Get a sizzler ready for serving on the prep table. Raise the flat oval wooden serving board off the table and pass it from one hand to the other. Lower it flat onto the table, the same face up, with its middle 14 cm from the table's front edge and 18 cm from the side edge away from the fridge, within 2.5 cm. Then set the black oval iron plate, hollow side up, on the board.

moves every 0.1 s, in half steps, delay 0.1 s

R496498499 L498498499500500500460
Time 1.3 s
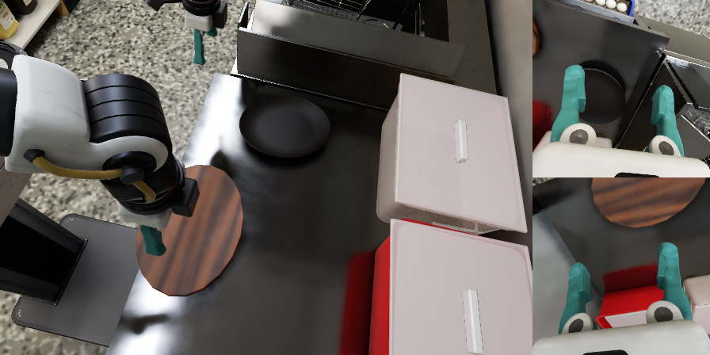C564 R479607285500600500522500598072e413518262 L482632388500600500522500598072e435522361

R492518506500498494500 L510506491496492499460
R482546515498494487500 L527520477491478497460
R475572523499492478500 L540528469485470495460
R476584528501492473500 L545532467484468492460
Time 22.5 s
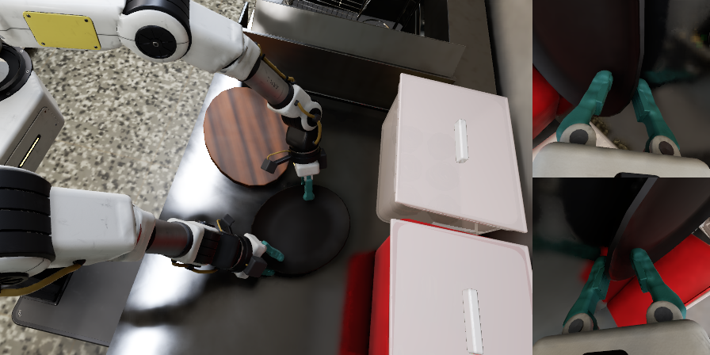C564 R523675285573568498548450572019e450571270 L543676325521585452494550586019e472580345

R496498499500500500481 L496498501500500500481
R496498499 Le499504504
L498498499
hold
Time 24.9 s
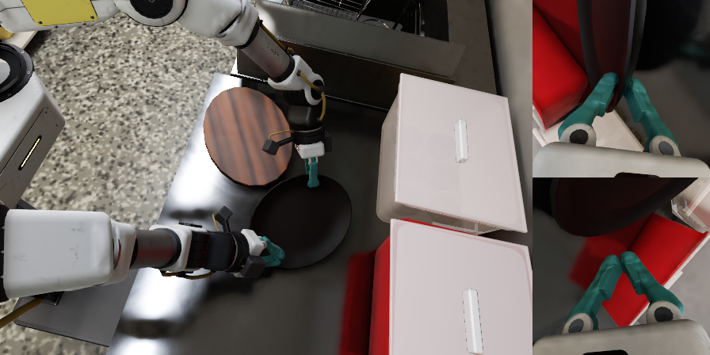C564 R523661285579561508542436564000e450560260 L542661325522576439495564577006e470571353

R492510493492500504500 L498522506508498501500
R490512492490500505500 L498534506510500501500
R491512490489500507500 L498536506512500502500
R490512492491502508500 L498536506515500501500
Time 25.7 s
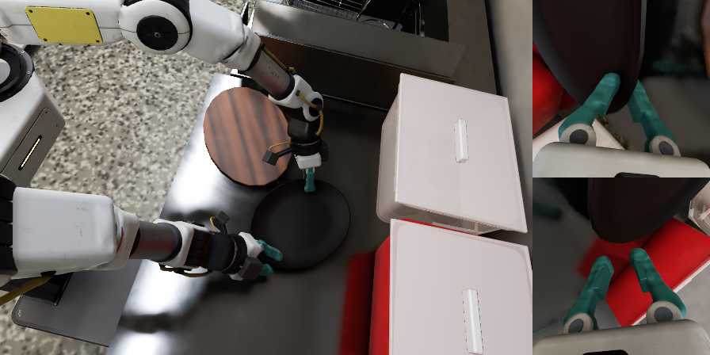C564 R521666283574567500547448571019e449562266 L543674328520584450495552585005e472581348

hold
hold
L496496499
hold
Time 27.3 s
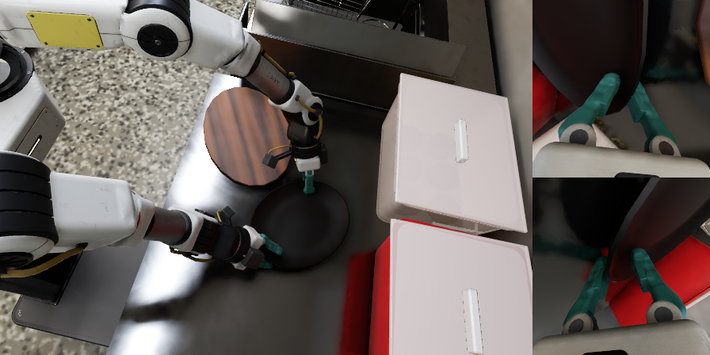C564 R522676288573568496551450570019e449572273 L543676328520585451495551586005e472581347

hold
hold
hold
L496494499
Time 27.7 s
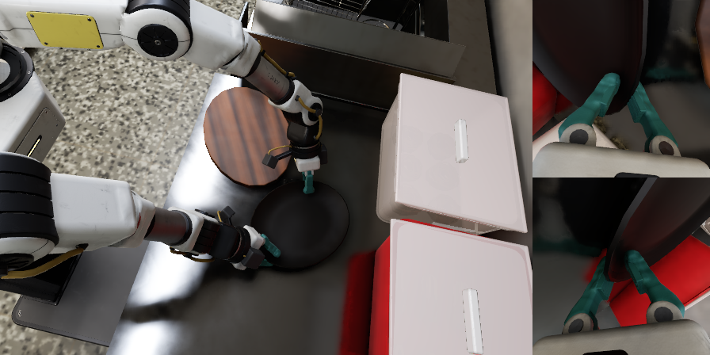C564 R522676288573568496551449569007e449572273 L543676328520585451495551586005e472581347

R496496499 L496492499500502500500
R496484499504498495500 L496480499496504501500
R496468499509498492500 L496466499490508499500
R499448497512500489500 L496446499486506497500
R499438497510500489500 L496436501484502497500e497470528
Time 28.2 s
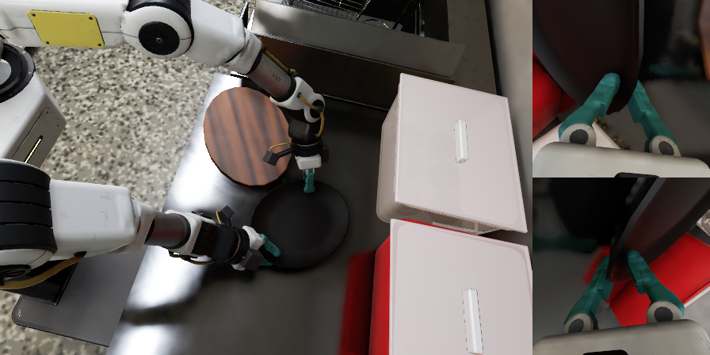C564 R522672288575566500550444567006e450568269 L543672328519582446497555583005e471579349

R499438497510500489500 L496436501484502499500
R498448499510500491500 L496448501485502499500
R499468497 L498468499
R501484498501500496500 L498482499
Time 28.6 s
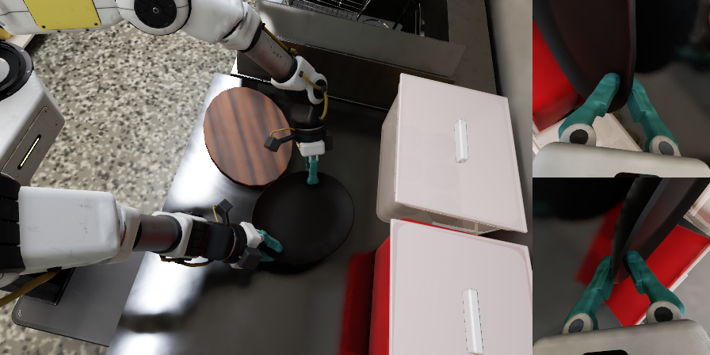C564 R522663288579562504546437562005e449562265 L543663328518577439497563578005e471574353

hold
hold
hold
R491492514498492499500 L481492519499494497500
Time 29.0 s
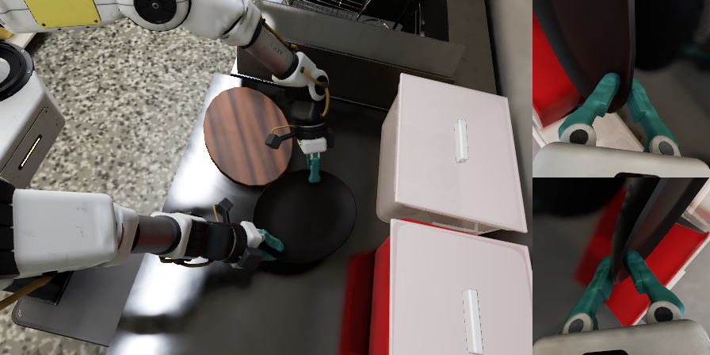C564 R522661288579561505546435561005e449561264 L543661328519576438497564577005e471573353

R486492529498484499500 L465492541499488497500
R479492548499476497500 L449490563500480500500
R478494558499474497500 L439490574500476500500
R475494566498470499500 L432490580500474500500e466454562
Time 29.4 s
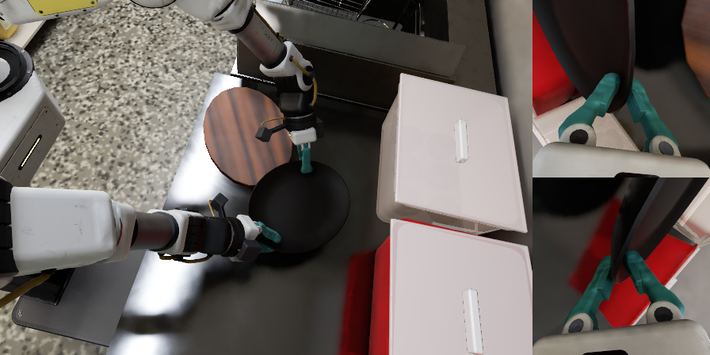C564 R521661294579561512540435565005e449560264 L538661335525576440490564576005e468566359

R477494568498470499500 L430492580500472500500e461462565
R477492568498470499500 L430494580500472500500e458468562
R479494569498470499500 L431494578500472500500e457474557
R478494571499468497500 L431494578500472500500e454478554
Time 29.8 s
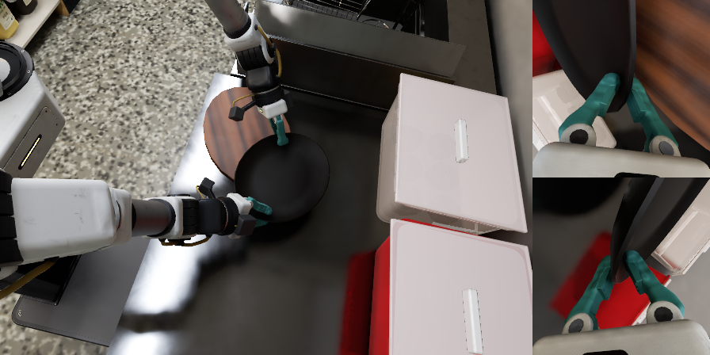C564 R516661308574561528526435572005e449561266 L524661352537576446475564573005e460557372

R477494573499470497500 L432494574500472500500e451482551
R479494573499470497500 L432494574500472500500e450486548
R478494575499470497500 L432494574500472500500e448488546
R478496575499470497500 L433496572500472500500
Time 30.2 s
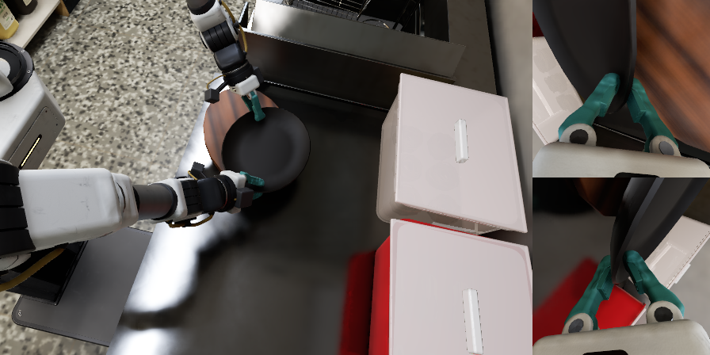C564 R513661324567561544509435576005e449564268 L511661368548576455459564565005e449552383

R479500573498470499500 L434500568501474498500
R482514557501478498500 L450514553501482498500
R484530539501488498500 L467532535500490500500
R490538518499494497500 L482538517502496501500
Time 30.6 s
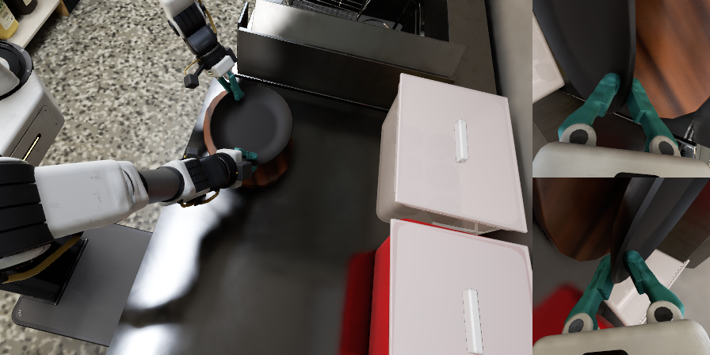C564 R509663340556560556494435576005e450572271 L499663383556575465448564556005e439553392

R496534505 L492534504
R497526497 L497524497e500532513
R495516496 L495514496
L494504498
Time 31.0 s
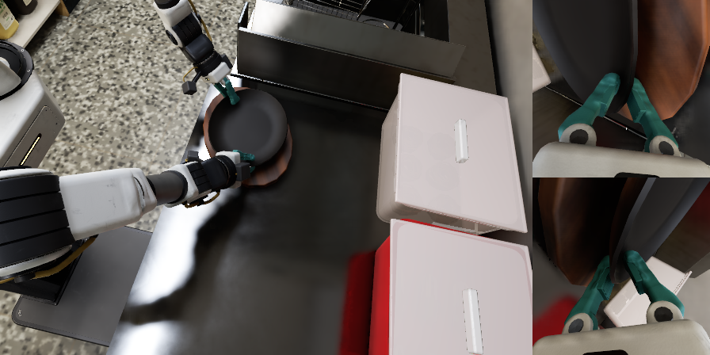C564 R509671342556560557493435576005e450578272 L497671385556576467447564556005e438559395

hold
hold
R497502497500500500514 L499502497500500500514
R497502497500500500511 L499502497500500500511
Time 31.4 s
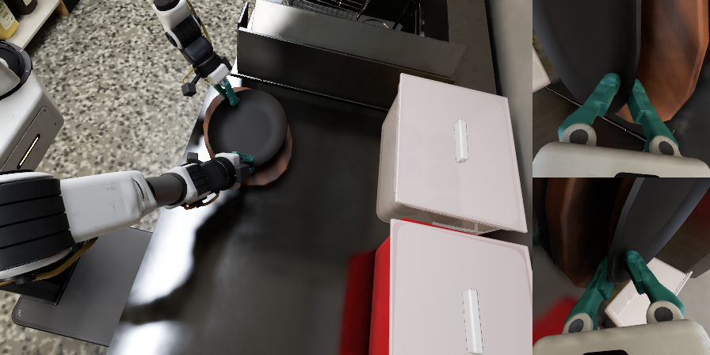C564 R509671342556560557492435576005e450579272 L497671385556576466447564556004e438559395

hold
hold
hold
R499502497
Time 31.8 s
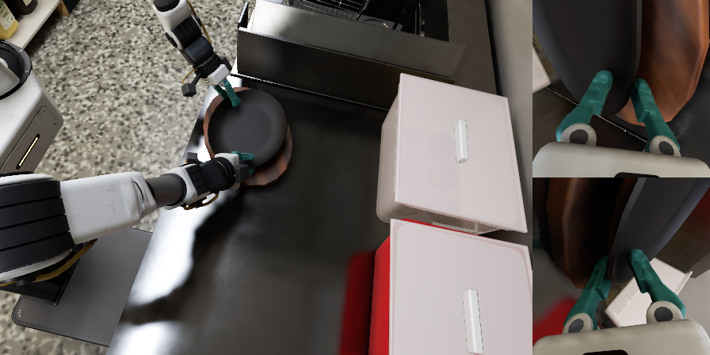C564 R508671342556560557492435576016e450579272 L497671384556576466447564556018e439560395

R500500494 L497496501
R502486482 L489482509
R503466467 L477462518
R495438458 L463438517
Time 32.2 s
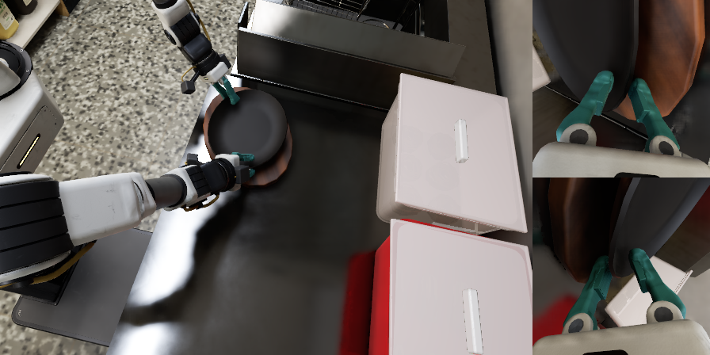C564 R509669340556560557492435576017e450578271 L496670386556576466447564556017e438558395

R486420455500500500540 L454422512500500500540
R475416462500500500540 L454416497500500500540e467424472
R468418470500500500540 L460418486498500499540e467426467
R468428476499498502540 L466428482498500499540e472436465
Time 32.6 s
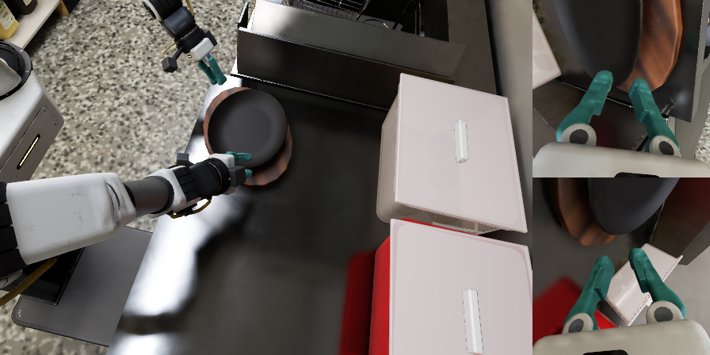C564 R505654332556560557492435576019e450562264 L488654387556576467447564556027e432544391

R475442481499500502540 L472442484500502500534e479450468
R485466488500500500520 L482466490
hold
hold
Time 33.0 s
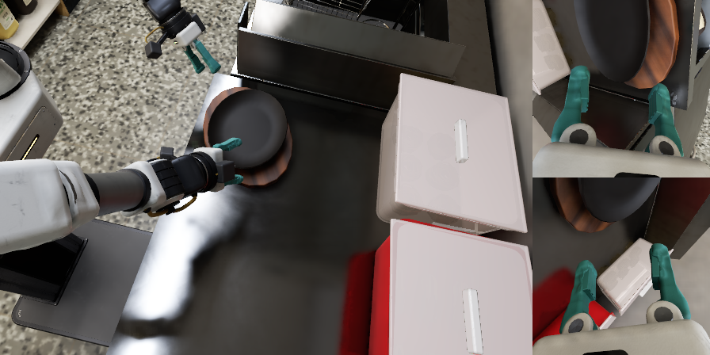C564 R501644328556560557492436576057e446550260 L483644385556576467447564556071e427533385

R498498499
hold
hold
hold
